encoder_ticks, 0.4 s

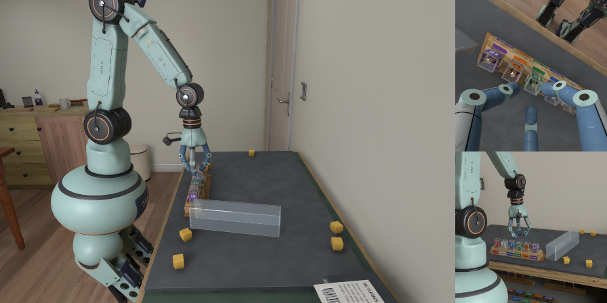R joints 12 -2 139 0 34 -102, 274 -66 125, 0 -3 -100, 0 100 -3, 33, tips 0 -25 147, 21 12 146, -21 12 147. Torso joints 274. Base. Camera 392 -961 529, 0 93 -36, 100 0 -2
2182,2027,3631,2048,2440,890,33,0,-25,147,21,12,146,-21,12,147,274,0,0,2048

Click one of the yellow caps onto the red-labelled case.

1969,2023,3644,2018,2432,1125,41,0,-28,147,25,15,147,-25,14,147,274,0,0,2048
